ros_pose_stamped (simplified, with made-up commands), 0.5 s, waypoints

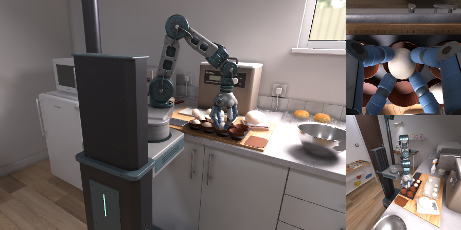R 358 -212 923, 0 0 -100, 75 66 0, 37, tips 0 -31 157, 28 0 158, 0 26 158, -29 0 157. Base. Camera -632 -446 1281, 85 43 -31, 46 -89 2
pose: {position: {x: 0.3583, y: -0.2118, z: 0.9234}, orientation: {x: -0.414, y: -0.910, z: 0.000, w: 0.000}}
gripper: {position: 0.0374}
thumb: {thumb_x: 0.0000, thumb_y: -0.0306, thumb_z: 0.1575}
index: {index_x: 0.0276, index_y: 0.0000, index_z: 0.1578}
middle: {middle_x: 0.0000, middle_y: 0.0259, middle_z: 0.1575}
ring: {ring_x: -0.0291, ring_y: 0.0000, ring_z: 0.1570}
base: {forward: 0.0000, left: 0.0000, turn_left: 0.000}

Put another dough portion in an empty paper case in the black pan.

pose: {position: {x: 0.5328, y: -0.1576, z: 0.9352}, orientation: {x: -0.415, y: -0.910, z: 0.000, w: 0.000}}
gripper: {position: 0.0682}
thumb: {thumb_x: 0.0000, thumb_y: -0.0437, thumb_z: 0.1575}
index: {index_x: 0.0442, index_y: 0.0000, index_z: 0.1577}
middle: {middle_x: 0.0000, middle_y: 0.0434, middle_z: 0.1574}
ring: {ring_x: -0.0437, ring_y: 0.0000, ring_z: 0.1569}
